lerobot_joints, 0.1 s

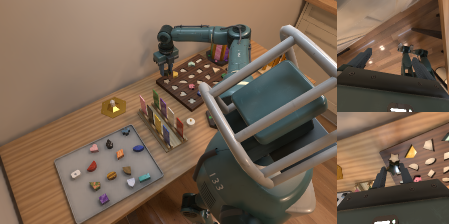R joints 72 100 -82 89 93 -80 40, 308 -611 92, 0 0 -100, -77 -63 0, 37. L joints 5 104 9 127 110 -93 38, 311 361 233, 0 0 -100, 0 -100 0, 110. Torso joints 425. Base. Camera 208 295 922, 6 -62 -78, -99 -10 0
{"right_j1.pos": 71.8, "right_j2.pos": 99.6, "right_j3.pos": -82.3, "right_j4.pos": 89.3, "right_j5.pos": 93.4, "right_j6.pos": -79.6, "right_j7.pos": 40.1, "right_grip.pos": 33, "left_j1.pos": 5.3, "left_j2.pos": 103.8, "left_j3.pos": 8.9, "left_j4.pos": 126.6, "left_j5.pos": 109.6, "left_j6.pos": -93.0, "left_j7.pos": 37.6, "left_grip.pos": 100, "t1.pos": 424.8, "forward.pos": 0.0, "left.pos": 0.0, "turn_left.pos": 0.0}

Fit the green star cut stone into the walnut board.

{"right_j1.pos": 69.1, "right_j2.pos": 98.2, "right_j3.pos": -85.5, "right_j4.pos": 87.4, "right_j5.pos": 93.5, "right_j6.pos": -73.7, "right_j7.pos": 40.0, "right_grip.pos": 0, "left_j1.pos": 5.4, "left_j2.pos": 103.7, "left_j3.pos": 8.8, "left_j4.pos": 126.6, "left_j5.pos": 109.5, "left_j6.pos": -93.0, "left_j7.pos": 37.6, "left_grip.pos": 100, "t1.pos": 424.8, "forward.pos": -0.1, "left.pos": 0.1, "turn_left.pos": 0.0}
